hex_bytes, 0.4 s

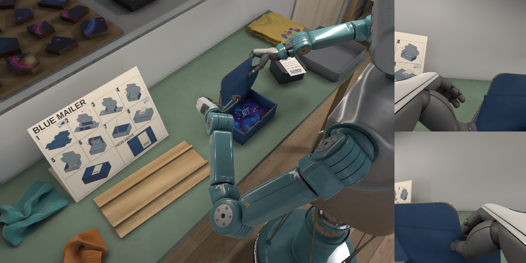R 209 909 1043, -55 62 -57, -72 0 70, 0, tips 15 42 124, 21 53 125, 5 54 125. L 73 897 859, 42 64 64, 84 -2 -54, 42, tips 15 -18 124, 21 -75 126, 4 -75 125. Base. Camera 1856, 1 77 63, 100 -1 0

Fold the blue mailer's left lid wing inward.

800800800800800800FFF8008008008008008008008008007FC77B7EC65D845961912800800800800800800800800800800800800
